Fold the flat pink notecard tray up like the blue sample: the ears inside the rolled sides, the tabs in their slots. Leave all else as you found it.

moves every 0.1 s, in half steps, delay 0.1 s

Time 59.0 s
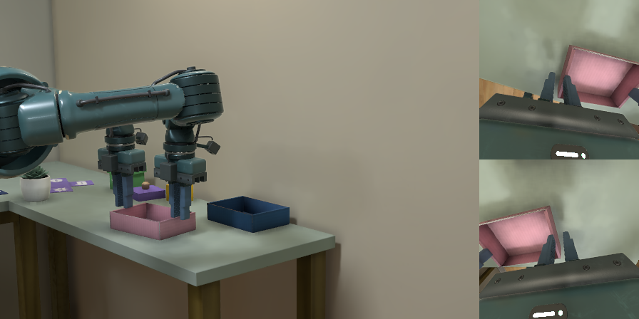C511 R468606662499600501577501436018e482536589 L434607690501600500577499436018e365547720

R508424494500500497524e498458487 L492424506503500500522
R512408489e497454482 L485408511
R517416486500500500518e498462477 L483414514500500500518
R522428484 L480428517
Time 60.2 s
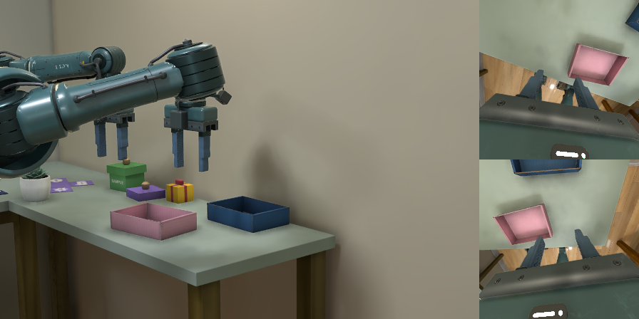C511 R474579657500600500577500436060e481524581 L428580695500600500577500436060e358534723

hold
hold
hold
hold
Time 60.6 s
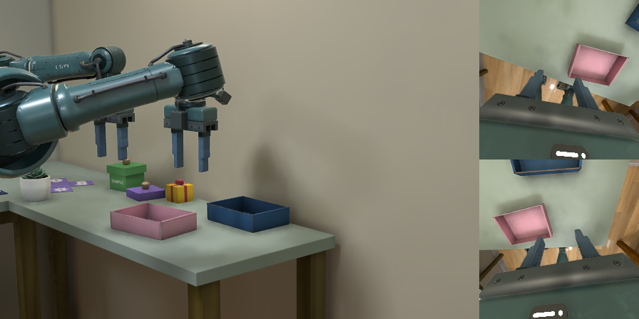C511 R474579657500600500577500436060e481524581 L428580695500600500577500436060e358534723

hold
hold
hold
hold
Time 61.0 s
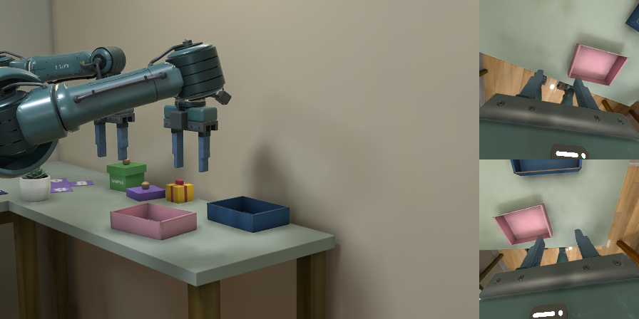C511 R474579657500600500577500436060e481524581 L428580695500600500577500436060e358534723

done
